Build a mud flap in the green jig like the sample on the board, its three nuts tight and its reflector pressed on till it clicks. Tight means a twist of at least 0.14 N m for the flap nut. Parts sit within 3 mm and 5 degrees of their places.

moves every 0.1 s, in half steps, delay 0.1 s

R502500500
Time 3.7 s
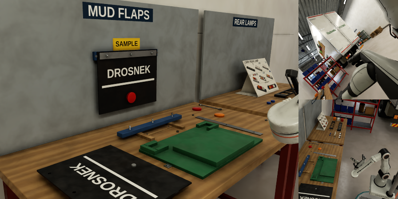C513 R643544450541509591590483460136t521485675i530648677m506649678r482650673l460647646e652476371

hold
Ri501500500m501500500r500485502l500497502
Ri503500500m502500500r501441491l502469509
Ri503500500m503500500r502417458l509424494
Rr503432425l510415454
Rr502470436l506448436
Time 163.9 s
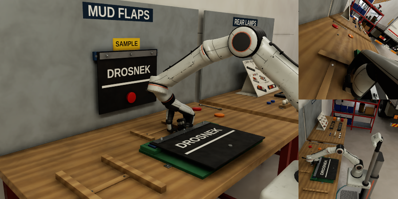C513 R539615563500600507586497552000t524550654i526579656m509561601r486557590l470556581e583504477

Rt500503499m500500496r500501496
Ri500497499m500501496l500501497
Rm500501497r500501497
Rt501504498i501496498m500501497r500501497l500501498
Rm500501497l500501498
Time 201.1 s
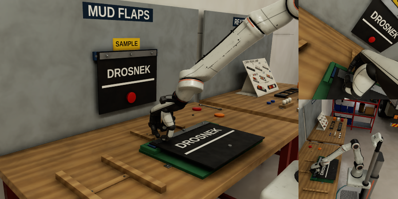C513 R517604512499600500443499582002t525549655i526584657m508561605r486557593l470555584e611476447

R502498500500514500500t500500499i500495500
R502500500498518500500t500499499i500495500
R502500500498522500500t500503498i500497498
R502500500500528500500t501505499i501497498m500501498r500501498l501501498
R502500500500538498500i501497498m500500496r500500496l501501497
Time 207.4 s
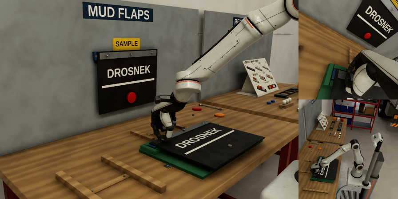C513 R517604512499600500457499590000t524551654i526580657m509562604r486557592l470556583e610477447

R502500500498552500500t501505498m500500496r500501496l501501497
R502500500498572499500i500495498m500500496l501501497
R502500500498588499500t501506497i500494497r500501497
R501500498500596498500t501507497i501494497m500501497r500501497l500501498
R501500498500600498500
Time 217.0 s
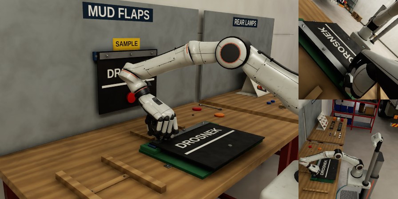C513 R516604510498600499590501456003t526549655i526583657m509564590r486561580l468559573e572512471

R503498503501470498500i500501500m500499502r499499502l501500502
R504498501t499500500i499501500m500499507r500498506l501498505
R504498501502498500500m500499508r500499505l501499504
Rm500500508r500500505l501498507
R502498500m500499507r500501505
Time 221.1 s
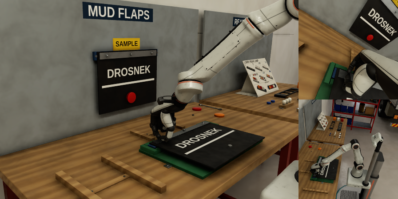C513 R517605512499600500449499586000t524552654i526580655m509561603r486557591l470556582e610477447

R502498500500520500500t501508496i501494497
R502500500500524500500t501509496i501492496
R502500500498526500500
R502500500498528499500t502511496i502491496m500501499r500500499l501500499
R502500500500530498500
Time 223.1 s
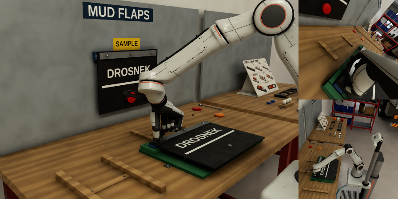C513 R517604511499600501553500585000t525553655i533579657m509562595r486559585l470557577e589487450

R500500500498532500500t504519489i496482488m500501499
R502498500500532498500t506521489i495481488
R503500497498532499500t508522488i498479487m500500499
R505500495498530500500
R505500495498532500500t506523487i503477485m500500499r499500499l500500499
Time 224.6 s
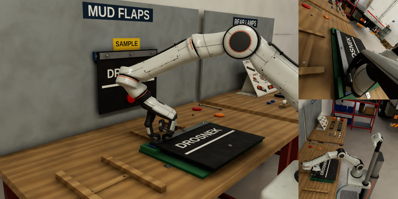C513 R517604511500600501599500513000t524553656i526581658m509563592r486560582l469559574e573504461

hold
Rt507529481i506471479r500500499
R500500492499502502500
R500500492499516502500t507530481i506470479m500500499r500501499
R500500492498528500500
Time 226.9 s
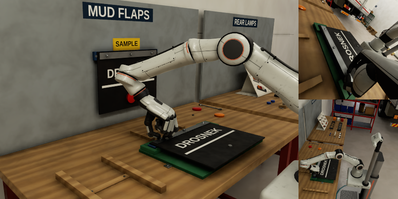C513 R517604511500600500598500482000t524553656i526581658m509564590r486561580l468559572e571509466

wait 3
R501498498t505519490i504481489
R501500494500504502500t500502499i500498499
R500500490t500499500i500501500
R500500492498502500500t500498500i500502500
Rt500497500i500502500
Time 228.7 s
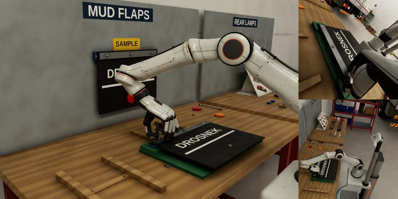C513 R516604510499600500598501481006t525547655i525587657m509562603r486556591l469556583e571509466

Rm500500502r500501502
hold
Rt500497500i500503500
R502494500
R502486500
R502474501
R499464506503496503500
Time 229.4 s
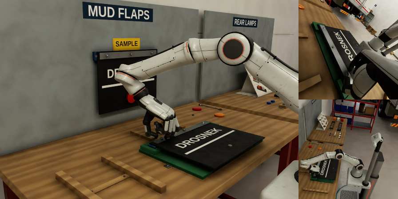C513 R516603510499600500598501481010t524544655i525590657m509562605r486557594l470555585e571509466

R497456513509490510500
R497452519514486517500
R496454524522480523500
R493462529530474530500
R491472531537472532500
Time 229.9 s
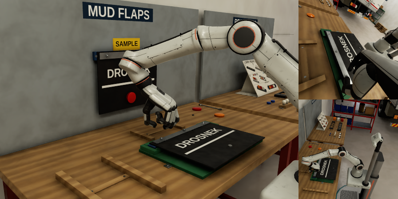C513 R514593515487599510599514492011t524544655i525590657m509562605r486557594l470555585e579499461

R489480538540468527500
R483484547537462518500
R473488558534456504500
R468492563525454486500
R467496566516454471500
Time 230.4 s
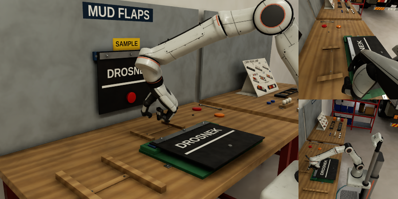C513 R508587528462587531590529532011t524544655i525590657m509562605r486557594l470555585e591486453

R465502566503456462500
R469510559496462460500
R476516551493468465500
R483518539496476474500
R488514526499484486500
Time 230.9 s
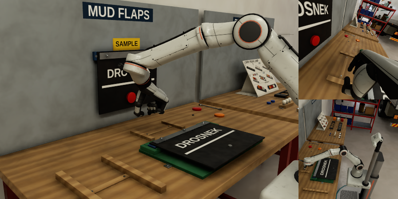C513 R500589544481596520576502565011t524544655i525590657m509562605r486557594l470555585e579498461

R495510514501490494500
hold
R502500501
hold
hold
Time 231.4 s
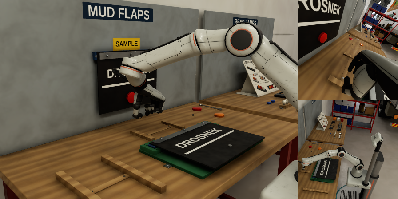C513 R498592547486598517570497571011t524544655i525590657m509562605r486557594l470555585e576502463

hold
B500499500
B500493500
B501484500
B502474500
B503465500
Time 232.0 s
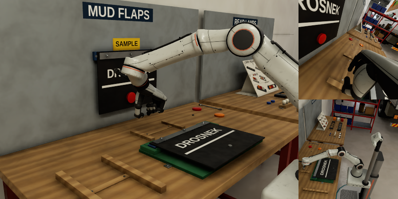C513 R501592550486598518570497571011t524544655i525590657m509562605r486557594l470555585e578502466

B503457500
B503450500
B503444500
B504439500
B504434500
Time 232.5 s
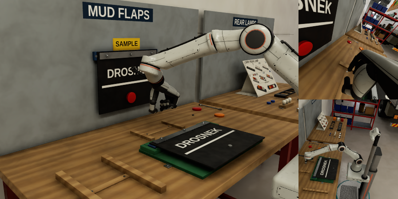C513 R518592570486598517570497571011t524544655i525590657m509562605r486557594l470555585e594502484

B505431500
B505431500
B505431500
B504433500
B504435500
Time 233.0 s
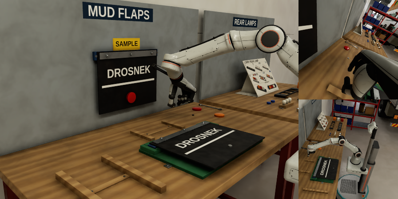C513 R542592599486598517570497571011t524544655i525590657m509562605r486557594l470555585e617502512

B504439500
B503445499
B503451499
B503460500
B503468500
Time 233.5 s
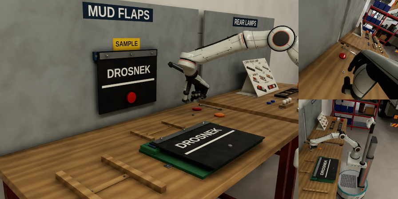C513 R562592622486598517570498571011t524544655i525590657m509562605r486557594l470555585e638502536

B501476500
B501485500
hold
hold
hold
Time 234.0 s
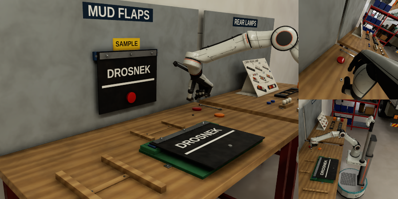C513 R567592629486598517570498571011t524544655i525590657m509562605r486557594l470555585e645502545

hold
hold
R504508501
R504520501
R507540502
R509554502500498500500
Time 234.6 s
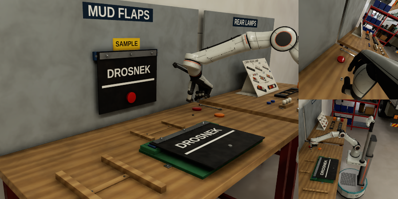C513 R567594629486598517570497571011t524544655i525590657m509562605r486557594l470555585e645503545

R511564501
R511562501
R507544502
R505526503
R504510501
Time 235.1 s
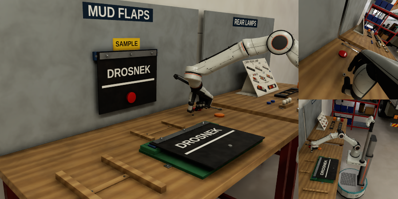C513 R569610629487598517569497572011t524544655i525590657m509562605r486557594l470555585e642506547

R504502499
hold
hold
hold
R502498501
R501500506498498500500
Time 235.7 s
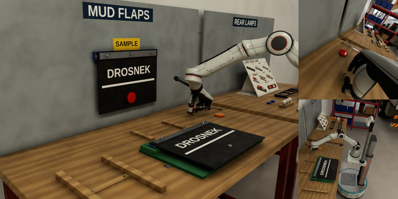C513 R569611629486598517569497572011t524544655i525590657m509562605r486557594l470555585e642507547

R500502508
R500502510
R500500508
R500502508500498502500
R498502509
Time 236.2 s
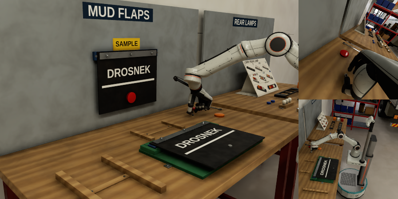C513 R569612632486598516569498573011t524544655i525590657m509562605r486557594l470555585e642508548

R500502510
R500504508
R501506504
R502508500
R504508499
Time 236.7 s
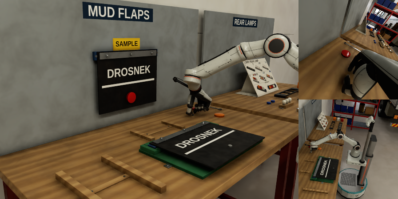C513 R568614634485598516568498573011t524544655i525590657m509562605r486557594l470555585e641510549

R504508499
R502506500
R502506500
R502508500t500499500
R502498500
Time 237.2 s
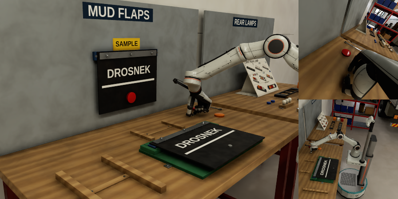C513 R568616633485598516568498573010t524544654i525590657m509562605r486557594l470555585e641510549

Ri499500500
hold
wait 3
Rt500502501i500497500
Rt500505500i501495500
Ri501495500
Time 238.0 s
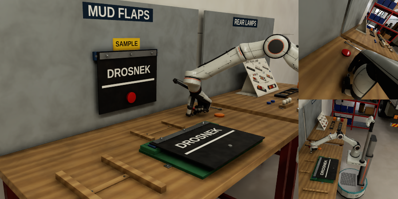C513 R568615633485598516568498573010t525544655i525589657m509562605r486557594l470555585e641510549

Rt500504500i501494500
Ri501495500
Rt500502500i500495500
Rt500503500i500494500
R502500501t499504500i500494500
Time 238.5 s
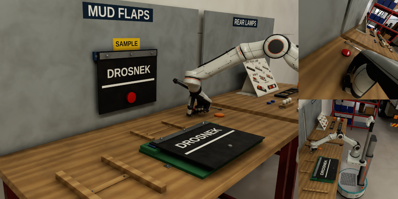C513 R568616633485598516568498573000t525550655i526581657m509562605r486557594l470555585e641510549

Rt500500499i500499499
Rt501502498i501498497m500500498r500501498l500500498
Rt501503498i501497497m500499495r500500496l501500496
Rt500504499r500500496
Ri500496499m500500495r500500496l501501496
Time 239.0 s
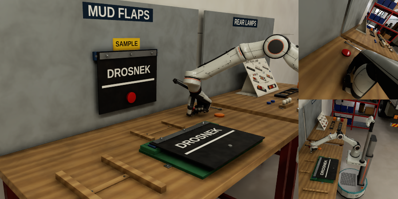C513 R568616634485598516568498573000t525550654i526579656m509562602r486557591l470555582e641510550

Rm500500495r500500496l501501496
Rr500500496
R502498500m500500496r499501496l500501497
hold
R502496500t501504498m500501497r499501497l500501498
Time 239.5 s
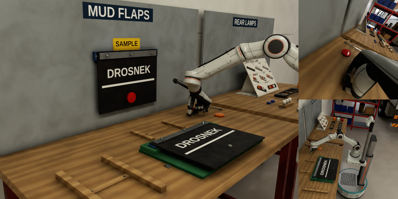C513 R568616634485598516568498573000t524550655i526579657m509562595r486557585l470557576e641510550

R504490499m500501497r500502498l500501498
R503484497
R502474491500498500500t500503499i500498499m500501500r500502499
R502466483502494501500t500502499m500500502r500501501l501500501
R505456464505484505500m500500503r500500502l501499502
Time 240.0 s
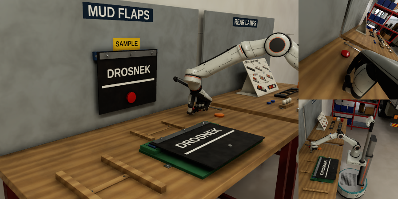C513 R568612632485598516567498574000t525550655i526579657m509563592r486559582l469558574e642509549

R508452440508474506500m500499503r500499503l501499503
R511452421511464510500m500500503
R513460412513456511500
R513466402513450509500t501504499i501497499m500500501
R514472389512444507500m500500499r499500499l500500499
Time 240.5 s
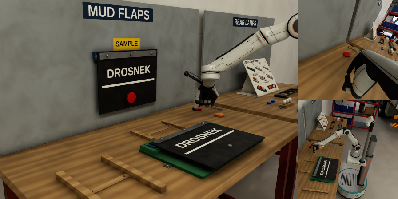C513 R569599611470594519536493593000t525550655i526579657m509562596r486559585l470557577e661486533

R514482383507440502500i501496498m500500498r499501498
R514488381503438495500t500505498i500495498m500501497r500501497l500501498
R509494387499438488500m500501497
R507502393495440481500r500501498l501501498
R503508413493450479500
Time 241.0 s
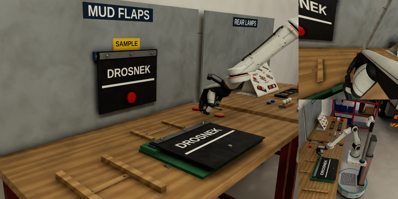C513 R572597582468594506486489598000t524551655i526579658m509563593r486560583l469558575e678476523

R501512430492460483500
R503512452493472487500
R503510472494484493500
R501504487497492497500
Rt501504498
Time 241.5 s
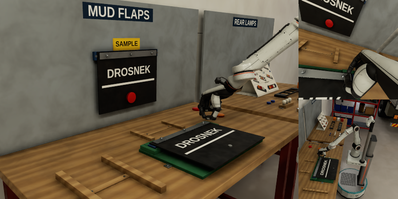C513 R572600567479598494458497591000t524551655i526579658m509563592r486560582l470559574e683475520

Rt501503499i501497498m500499501r500500501l500499501
R502500501m500499503r500499502l500499502
Rr500499503l501499503
Rm500500503
hold
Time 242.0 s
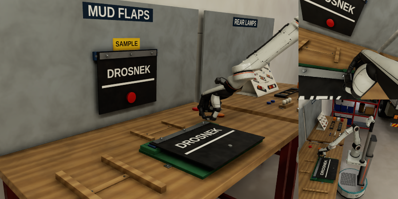C513 R572600566480598494458497591000t525550655i526579657m509562595r486559585l470557577e682475520

hold
R500498500t500505498i500496498
R498500499499500502500m500500498r500501498l500501499
R496500499497500505500i501495498m500501496r499501497l500501498
R496502499r499501497l500501497
R495502497499500504500m500501497r500501497
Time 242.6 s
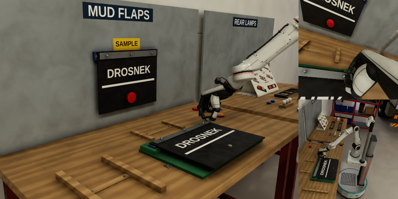C513 R571600566478597493458497591000t525550655i526579657m510563594r486560584l469558576e682475521

R493502498497500505500
R494500499497500505500
R494500499
R495502497499500502500
R498504499499500502500
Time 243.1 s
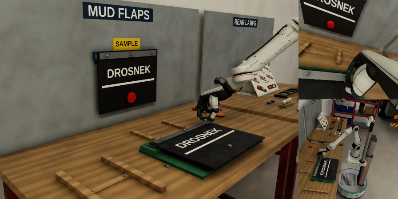C513 R569601566475596491458498591000t524550655i526578658m510564591r486560581l469558574e681475521

hold
R502504501
R504504499
R504504499
R502504500
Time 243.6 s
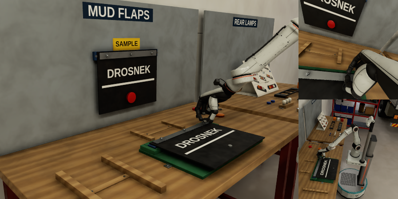C513 R568602565474596490458498591000t524550655i526578658m510564591r486560581l469558574e680476521

R502504501
R502504500
R502498500t502507497i501494497m500500499l500501499
Rr499501499
Rm500500498r499501498
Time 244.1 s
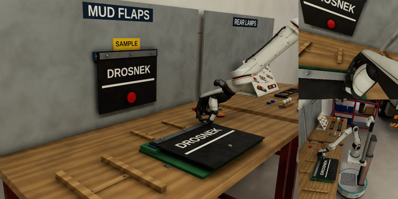C513 R568603565474596490458498591000t524551655i526579658m510564591r486561581l469559574e679476522

hold
hold
hold
R502500500500508498500t501505497i500495497
R500502500502522493500m500500501
R500504500504532491500t501506497
